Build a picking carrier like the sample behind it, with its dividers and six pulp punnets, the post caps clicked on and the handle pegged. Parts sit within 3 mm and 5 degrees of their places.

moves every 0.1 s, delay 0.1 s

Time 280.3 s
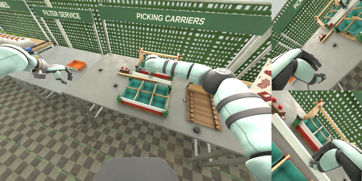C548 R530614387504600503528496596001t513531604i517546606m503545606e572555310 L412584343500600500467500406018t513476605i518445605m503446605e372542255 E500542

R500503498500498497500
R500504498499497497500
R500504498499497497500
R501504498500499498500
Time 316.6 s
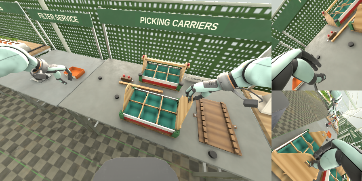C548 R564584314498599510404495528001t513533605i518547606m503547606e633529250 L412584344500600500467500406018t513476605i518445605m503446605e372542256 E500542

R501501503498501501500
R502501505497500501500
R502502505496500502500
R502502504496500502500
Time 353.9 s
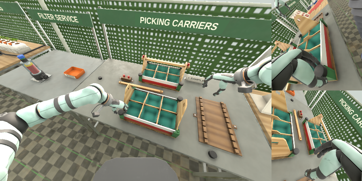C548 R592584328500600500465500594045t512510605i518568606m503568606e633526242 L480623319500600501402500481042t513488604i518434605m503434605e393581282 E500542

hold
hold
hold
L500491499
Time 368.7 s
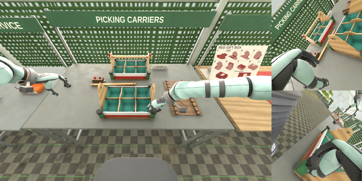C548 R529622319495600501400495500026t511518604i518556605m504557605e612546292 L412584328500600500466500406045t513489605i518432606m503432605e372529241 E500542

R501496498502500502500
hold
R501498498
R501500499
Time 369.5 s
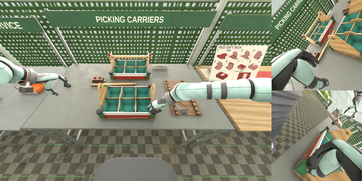C548 R529622319493600502400493499026t513518604i518557605m504557606e613547291 L412584327500600500466500406045t513489605i518432606m503432605e372528240 E500542

R500502498
hold
hold
R501499499
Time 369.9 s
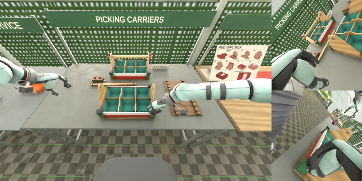C548 R529623319493600502400493499026t513518604i518557605m504557606e613547291 L412584327500600500466500406045t513489605i518432606m503432605e372528240 E500542

hold
Rt501512498i500492499m500496499
Rt500504500i500497500m500499500
Rt500499500i500501500m500501500
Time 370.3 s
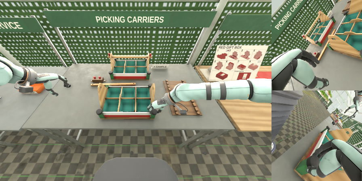C548 R529623319493600502400493499027t513518605i518557606m503558606e613547291 L412584327500600500466500406045t513489605i518432606m503432605e372528241 E500542

Rt500499500m500501500
Rt500498500i500502500m500502500
Rt500498500i500502500m500502500
Rt500494500i500507500m500507500
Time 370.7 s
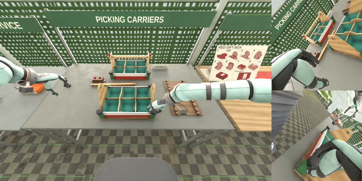C548 R529623319494600502400494499032t512516605i518560606m503560606e613547291 L412584327500600500466500406045t513489605i518432606m503432605e372528241 E500542

Rm500507500
Rt500497500
hold
Ri499501500m500501499
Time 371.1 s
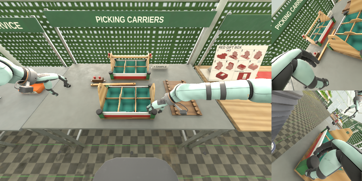C548 R529623319493600502400493499043t512511605i518566606m503567605e613547291 L412584327500600500466500406045t513489605i518432606m503432605e372528241 E500542

Rm500500499
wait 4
R500498499
R500493499500500498500
R501488499499500496500e496486503
R504488499498500496500e498487501
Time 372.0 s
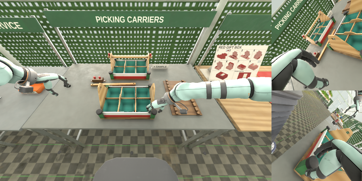C548 R530621319496600502400497500042t512511605i517566606m503567605e612544291 L412584327500600500466500406045t513489605i518432606m503432605e372528241 E500542

R509490498498500497500e501492498
R514495498
R516499499
R512503499
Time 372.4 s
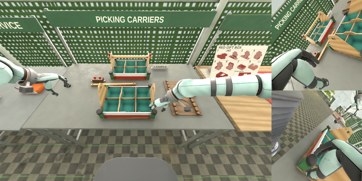C548 R535619319499600500400499500042t512511605i517566606m503567605e615542289 L412584327500600500466500406045t513489605i518432606m503432605e372528241 E500542

R505507499
R501508499
R501511499
R502513500
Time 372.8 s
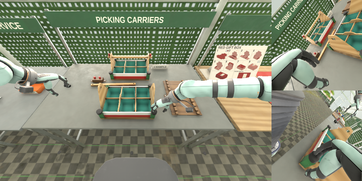C548 R536621319498600500400498500042t512511605i517565605m503566605e616544289 L412584328500600500466500406045t513489605i518432606m503432605e372529242 E500542

R501499500500500500500t500501500m500501501
Ri501502501
hold
hold
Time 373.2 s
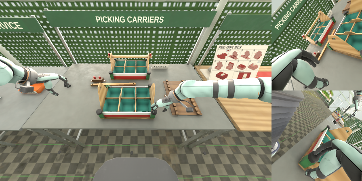C548 R536620319497600500400497500042t512512605i518567606m503567605e616544287 L412584328500600500466500406045t513489605i518432606m503432605e371529241 E500542

hold
R498497499500500498500
R495495500500500496500
R490496500
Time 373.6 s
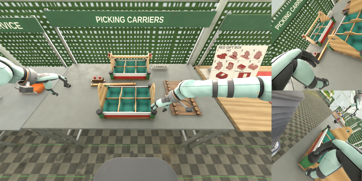C548 R535620319500600500400500500042t512512605i518567606m503567605e614543289 L412584327500600500466500406045t513489605i518432606m503432605e372528241 E500542

R485498500
R487502499
R492506499
R497508499
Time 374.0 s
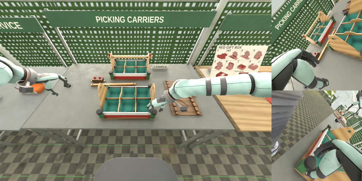C548 R530621319501600500400501500042t512512605i518567606m503567605e610543293 L412584327500600500466500406045t513489605i518432606m503432605e372528241 E500542

R500508499
R501504499
R500501499
hold
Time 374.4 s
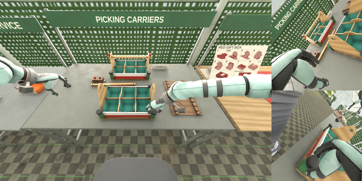C548 R529624319501600500400501500042t512512605i518567606m503567605e610545293 L412584327500600500466500406045t513489605i518432606m503432605e372528241 E500542

hold
Rt500503500i500497500m500497500
Rt500505500i500494500m500495500
Rt500505500m500495500
Rt500505500i500493500m500495500
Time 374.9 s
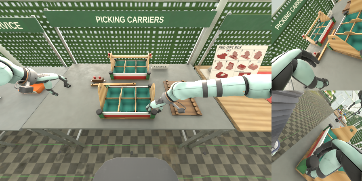C548 R529624319501600500400501500034t512515605i518562606m503563605e610545294 L412584327500600500466500406045t513489605i518432606m503432605e372528241 E500542

Rt501500500i500493500m500495500
Ri500493500m500495500
Rt500499500i500497500m500494500
Ri500499499m500494500
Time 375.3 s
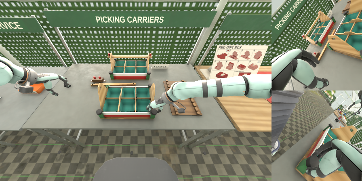C548 R529624319501600500400501500030t513515605i518557606m503557606e610545294 L412584327500600500466500406045t513489605i518432606m503432605e372528241 E500542

Rt500502500i500497499m500499500
Rt501512497i499490497m500497498
Rt502523494i499484495m500494497
Rt503529491i499479493m501491496
Rt503527492
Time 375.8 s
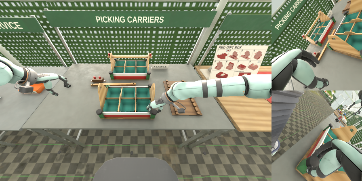C548 R529624319501600500400501500025t513518604i519555606m504555605e610545293 L412584327500600500466500406045t513489605i518432606m503432605e372528240 E500542

hold
Rt503527491
hold
hold
R501498498
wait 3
R501497498
R501496498
R501495498
R501494499
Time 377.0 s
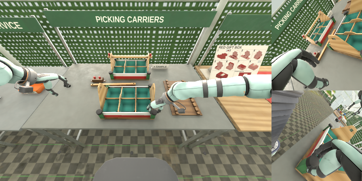C548 R529624319501600500400501500025t513518604i520555606m504555605e610545293 L412584327500600500466500406045t513489605i518432606m503432605e372528240 E500542

hold
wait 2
Rt502514497i498489497m500495498
R500498498t501500500i500499500m500499500
R500499498t500499500i500501500m500501500
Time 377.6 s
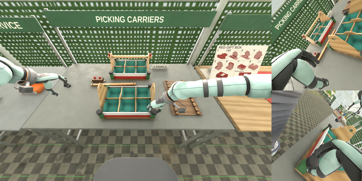C548 R529623319501600500400501500027t513517605i520556606m504556606e610545293 L412584327500600500466500406045t513489605i518432606m503432605e372528240 E500542

R501499499t500499500i500502500m500502500
Rt500499499i500502499m500502499
Rt500498499i500502499m500503499
R500499499t499494499i500510499m500508499
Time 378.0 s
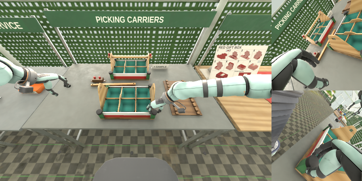C548 R529623319501600500400501500032t513514604i520559606m504559605e610545293 L412584327500600500466500406045t513489605i518432606m503432605e372528241 E500542

Rt499494500i499512499m500509500
Rt500497501i498508500
Rt500500501i498502500
hold
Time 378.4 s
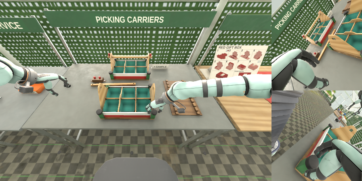C548 R529624319501600500400501500045t513510605i518569605m504567605e610545293 L412584327500600500466500406045t513489605i518432606m503432605e372528241 E500542

hold
R501491499
R501482499e501487498
R503473499500501500500
R507468499500504500500
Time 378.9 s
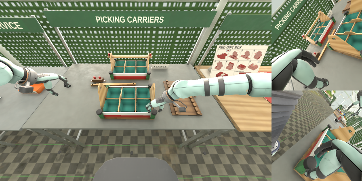C548 R529619319501600500400501500045t513511605i518568605m504567605e611540292 L412584327500600500466500406045t513489605i518432606m503432605e372528241 E500542

R517472501500509500500
R527477503500514500500
R532482504500517500500
R533485504500518500500
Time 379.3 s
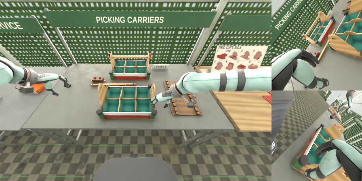C548 R538607321501600500401501517045t513511605i518568605m504567605e619533282 L412585328500600500466500406045t513489605i518432606m503432605e372529241 E500542

R533485504500518500500
R533485504500518500500
R533485503500518500500
R532485503500518500500
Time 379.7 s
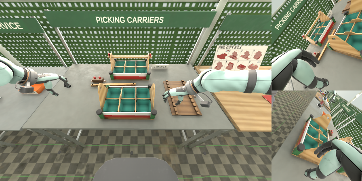C548 R553601323500600500410500544045t513511605i518568605m504567605e626528269 L412585328500600500466500406045t513489605i518432606m503432605e372529241 E500542

R532485504500518500500
R533485504500518500500
R533485504500518500500
R533485504500518500500
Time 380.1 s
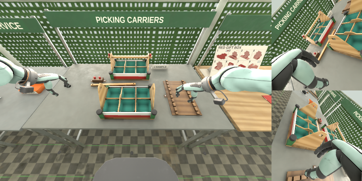C548 R567595325500600500426500567045t513511605i518568605m504567605e631527257 L412585328500600500466500406045t513489605i518432606m503432605e371529241 E500542

R532485504500518500500
R532485504500518499500
R532484504500518499500
R531485504500517500500
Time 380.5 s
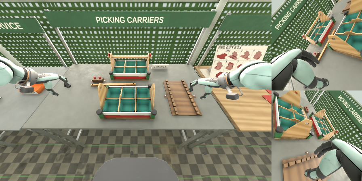C548 R582589328500600500448500585045t513511605i518568605m504567605e633526247 L412585328500600500466500406045t513489605i518432606m503432605e371529241 E500542

R526488503500514500500
R519491502501510499500
R509495500501505499500
R502497499
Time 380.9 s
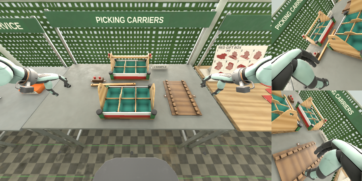C548 R592585329500600500465500594045t513511605i518568605m504567605e633526243 L412585328500600500466500406045t513489605i518432606m503432605e371529241 E500542

R500498499
hold
B500501500
B502507500
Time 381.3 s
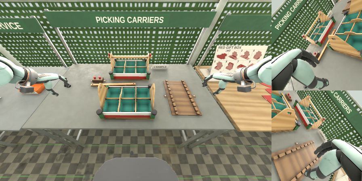C548 R592584329500600500465500594045t513511605i518568605m504567605e633526243 L412584328500600500466500406045t513489605i518432606m503432605e371529241 E500542

B505518500
B508531499
B512543499
B514551499
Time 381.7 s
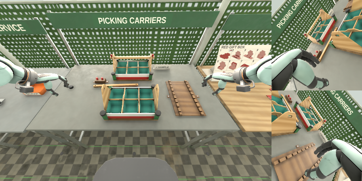C548 R591585330500600501465499594045t513511605i518568605m504567605e631526244 L411584328499600500466500406045t513489605i518432606m503432605e369529242 E500542

B515556499
B515557499
B515555499
B514550499
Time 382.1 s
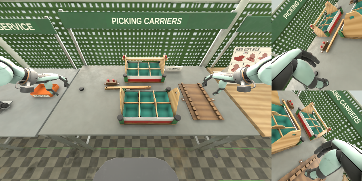C548 R592584329501600500465500594045t513511605i518568605m504567605e634526243 L412585328500600500466500406045t513489605i518432606m503432605e372529241 E500542

B512543499
B508532499
B505520500
hold
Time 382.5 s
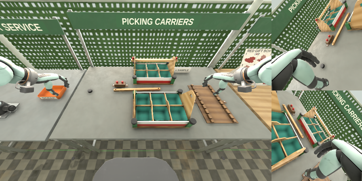C548 R593584329501600500465500594045t513511605i518568605m504567605e636526242 L413585327500600500466500406045t513489605i518432606m503432605e374529240 E500542

hold
hold
hold
hold
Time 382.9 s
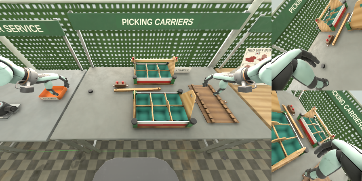C548 R592585329500600501465499594045t513511605i518568605m504567605e632526243 L412584328499600500466500406045t513489605i518432606m503432605e370529241 E500542

hold
hold
hold
hold
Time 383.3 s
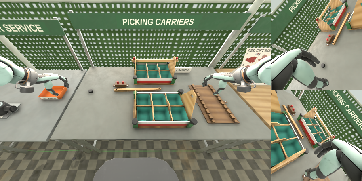C548 R592584329501600500465500594045t513511605i518568605m504567605e634526243 L412585328500600500466500406045t513489605i518432606m503432605e372529241 E500542

hold
L500503505t500501500i500499500m500499500
L499509512500499500500
L498517522
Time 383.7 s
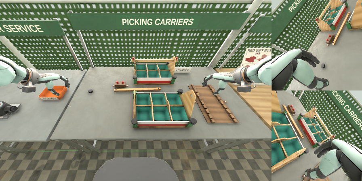C548 R592584329500600500465500594045t513511605i518568605m504567605e633526243 L412587331500600500467500406046t513490605i518431606m503432605e370533244 E500542

L499523530500499500500
L500527535501498500500
L500528537501497501500
L500528538
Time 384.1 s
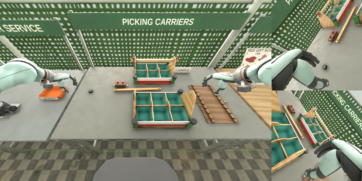C548 R592584329500600500465500594045t513511605i518568605m504567605e633526243 L412599346500600499470499405046t513490605i518431606m503431605e372551258 E500542

L500528538501498500500
L500529537501498500500
L499529537501498501500
L499528538501497501500
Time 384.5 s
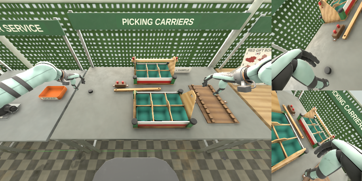C548 R592584329500600500465500594045t513511605i518568605m504567605e633526243 L411612363500600499472499404046t513490605i518431606m503431605e380564272 E500542

L500529536
L500532526
L499534515502499501500
L499527506
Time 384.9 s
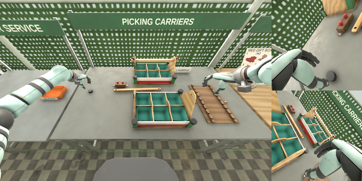C548 R592584329500600500465500594045t513511605i518568605m504567605e633526242 L411627375500600499474499403046t513490605i518431606m503431605e390574281 E500542

L499517501
L499508499
hold
hold
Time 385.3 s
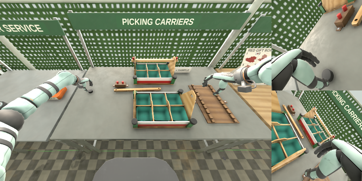C548 R592584329500600500465500594045t513511605i518568605m504567605e633526243 L411632375500600500475500403046t513490605i518431606m503431605e391577282 E500542

hold
hold
hold
L499498499
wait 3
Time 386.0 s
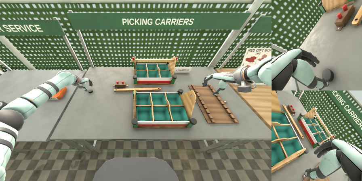C548 R592584329500600500465500594045t513511605i518568605m504567605e633526243 L411632376500600500475500403046t513490605i518431606m503431605e391577282 E500542

L499504499
L498510499500499500500
L499513499
L499513499
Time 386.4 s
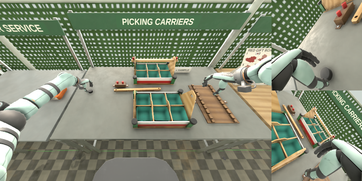C548 R592584329500600500465500594045t513511605i518568605m504567605e633526243 L410636376500600500475500403046t513490605i518431606m503431605e393579282 E500542

L499512499
L500510498
L500504498
L500500499
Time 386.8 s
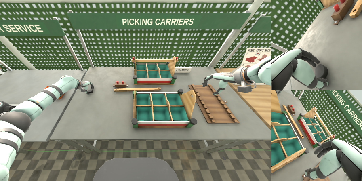C548 R592584329500600500465500594045t513511605i518568605m504567605e633526242 L410641375500600500475500403046t513490605i518431606m503431605e394581282 E500542

hold
L500498499
Lt500497500i500503500m500502500
Lt500495500i500505500m500505500
Lt500495500
Lt500495500i500505500m500505500
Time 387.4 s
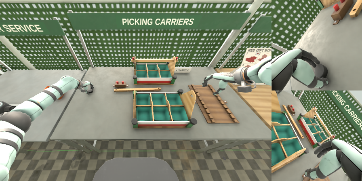C548 R592584329500600500465500594045t513511605i518568605m504567605e633526243 L410641375500600500475500403039t513486605i518435606m503435605e394581282 E500542

Lt500496500i500506500m500505500
Lt500496500i500506500m500505500
Lt500496500i500506500m500505500
Lt500500499i500501500m500505501
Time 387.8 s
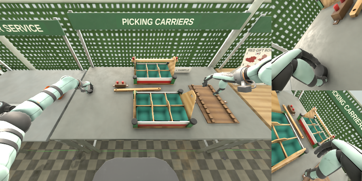C548 R592584329500600500465500594045t513511605i518568605m504567605e633526243 L410641376500600500475500403030t513483605i518440606m503441605e394581282 E500542

Lm500502500
Lt500494499i500505499m500500499
Lt501492499i500506499
Lt500493500i500505499
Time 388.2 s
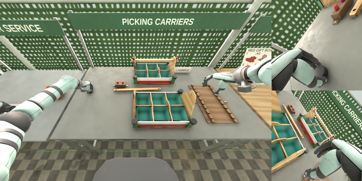C548 R592584329500600500465500594045t513511605i518568605m504567605e633526243 L410641376500600500475500403029t513483604i518442606m503441605e394581282 E500542

hold
Lm500501500
hold
L500497499t501494499
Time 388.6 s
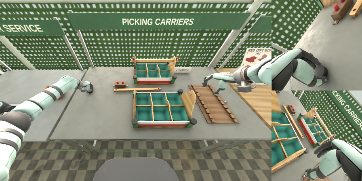C548 R592584329500600500465500594045t513511605i518568605m504567605e633526243 L410641375500600500475500403029t512483605i518442606m503441605e394581282 E500542

L500491499
L500483499
L500476499
L500471498499500499500
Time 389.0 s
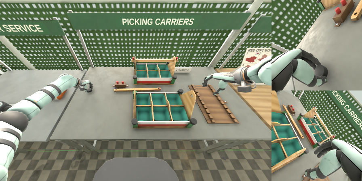C548 R592584329500600500465500594045t513511605i518568605m504567605e633526242 L410635376499600500475500403029t512483605i518442606m503441605e392578282 E500542

L503466498499501499500t502494499
L509465498500503500500
L524474495500506500500i499505499m500502500
L539485492500510500500e502494505
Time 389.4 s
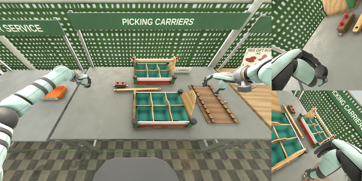C548 R592584329500600500465500594045t513511605i518568605m504567605e633526243 L416622375500600500471500404029t513483605i518441606m503441605e390573282 E500542

L547491491500512500500t500493499
L551493490500513499500
L553493490500513499500
L553494489500513499500
